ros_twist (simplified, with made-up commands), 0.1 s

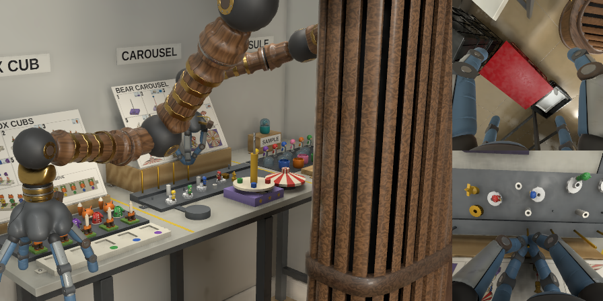R 805 -143 899, 1 0 -100, 63 77 1, 0, tips 0 -9 179, 11 -1 179, 0 10 180, -9 0 179. L 249 653 900, 0 0 -100, 0 -100 0, 195, tips 0 110 179, 110 0 179, 0 -110 179, -110 0 179. Base. Camera -886 1140 1487, 73 -63 -25, -65 -76 0

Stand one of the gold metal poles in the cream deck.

right_twist: {linear: {x: -0.023, y: -0.012, z: 0.114}, angular: {x: -0.01, y: 0.01, z: 0.05}}
right_gripper: {position: 0.000}
right_thumb: {thumb_x: 0.000, thumb_y: 0.000, thumb_z: 0.000}
right_index: {index_x: 0.000, index_y: 0.000, index_z: 0.000}
right_middle: {middle_x: 0.000, middle_y: 0.000, middle_z: 0.000}
right_ring: {ring_x: 0.000, ring_y: 0.000, ring_z: 0.000}
left_twist: {linear: {x: 0.000, y: 0.000, z: 0.000}, angular: {x: 0.00, y: 0.00, z: 0.00}}
left_gripper: {position: 0.195}
left_thumb: {thumb_x: 0.000, thumb_y: 0.000, thumb_z: 0.000}
left_index: {index_x: 0.000, index_y: 0.000, index_z: 0.000}
left_middle: {middle_x: 0.000, middle_y: 0.000, middle_z: 0.000}
left_ring: {ring_x: 0.000, ring_y: 0.000, ring_z: 0.000}
cmd_vel: {linear: {x: 0.000, y: 0.000}, angular: {z: 0.00}}
